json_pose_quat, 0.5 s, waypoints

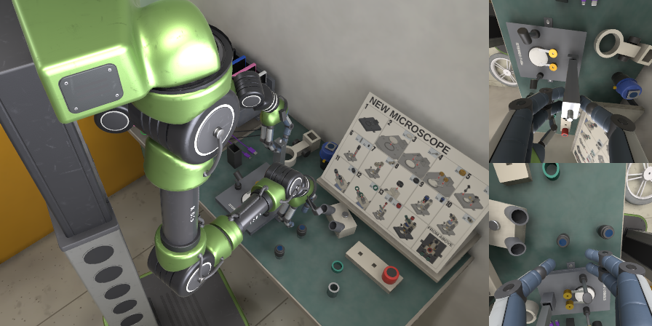R 403 -98 836, 0 1 -100, -98 -20 0, 44, tips 0 -31 146, 12 30 147, -12 30 147. L 447 89 925, 6 -27 -96, 97 26 -1, 16, tips 0 17 145, 12 -15 146, -12 -16 146. Base. Camera -59 -692 1991, 28 56 -78, 89 -45 0
{"right": {"position": [0.403, -0.098, 0.836], "rotation": [0.004, -0.775, 0.632, 0.005], "gripper": 0.044, "thumb": [0.000, -0.031, 0.146], "index": [0.012, 0.030, 0.147], "middle": [-0.012, 0.030, 0.147]}, "left": {"position": [0.447, 0.089, 0.925], "rotation": [0.105, 0.603, 0.785, -0.089], "gripper": 0.016, "thumb": [0.000, 0.017, 0.145], "index": [0.012, -0.015, 0.146], "middle": [-0.012, -0.016, 0.146]}, "base": [0.000, 0.000, 0.000]}

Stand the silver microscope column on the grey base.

{"left": {"position": [0.447, 0.089, 0.913], "rotation": [0.108, 0.603, 0.785, -0.088], "gripper": 0.001, "thumb": [0.000, -0.010, 0.132], "index": [0.012, 0.009, 0.135], "middle": [-0.012, 0.008, 0.134]}}
